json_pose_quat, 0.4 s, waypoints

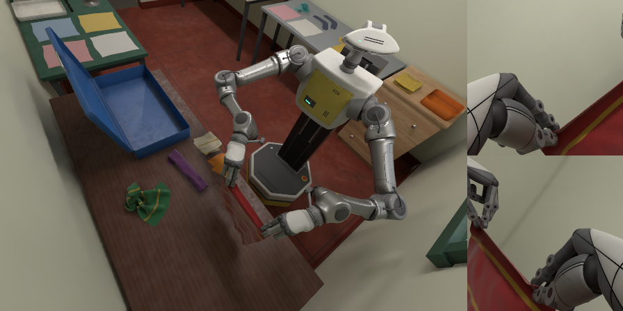R 775 50 1077, 52 33 -79, 67 43 61, 0, tips 17 41 135, 27 55 136, 7 53 137, -11 47 61. L 795 256 1077, 58 -23 -78, -73 27 -63, 0, tips 17 -43 135, 27 -54 136, 6 -52 136, -11 -46 60. Base. Camera 1053 237 1776, -44 -32 -84, -74 66 14
{"right": {"position": [0.775, 0.050, 1.077], "rotation": [0.155, 0.455, 0.830, 0.283], "gripper": 0.000, "thumb": [0.017, 0.041, 0.135], "index": [0.027, 0.055, 0.136], "middle": [0.007, 0.053, 0.137], "ring": [-0.011, 0.047, 0.061]}, "left": {"position": [0.795, 0.256, 1.077], "rotation": [0.185, -0.537, 0.776, -0.276], "gripper": 0.000, "thumb": [0.017, -0.043, 0.135], "index": [0.027, -0.054, 0.136], "middle": [0.006, -0.052, 0.136], "ring": [-0.011, -0.046, 0.060]}, "base": [0.000, 0.000, 0.000]}

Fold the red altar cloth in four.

{"right": {"position": [0.779, 0.048, 1.083], "rotation": [0.159, 0.457, 0.828, 0.284], "thumb": [0.019, 0.058, 0.129], "index": [0.024, 0.045, 0.133], "middle": [0.006, 0.045, 0.132], "ring": [-0.011, 0.046, 0.060]}, "left": {"position": [0.800, 0.259, 1.082], "rotation": [0.187, -0.539, 0.776, -0.269], "thumb": [0.019, -0.058, 0.131], "index": [0.024, -0.046, 0.132], "middle": [0.006, -0.046, 0.133]}}
